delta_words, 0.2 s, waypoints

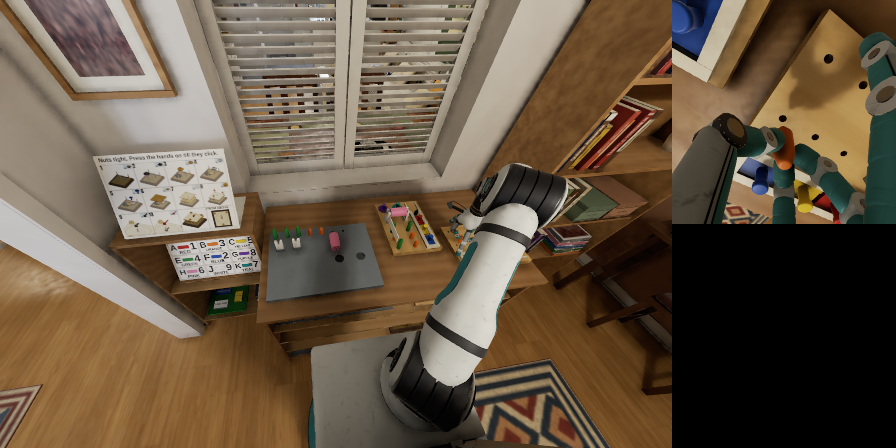R 537 728 577, 4 100 -2, 98 -4 -20, 11, tips 0 -13 143, 89 -29 145, 8 11 144, -8 11 144, -88 -29 145. Base. Head -8 48. Camera 810, 1 75 66, 100 -2 0

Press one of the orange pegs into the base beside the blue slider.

R down 4 ccw 1 open 8t500530474i500500500m481474474r519474474l500500500 B500500500
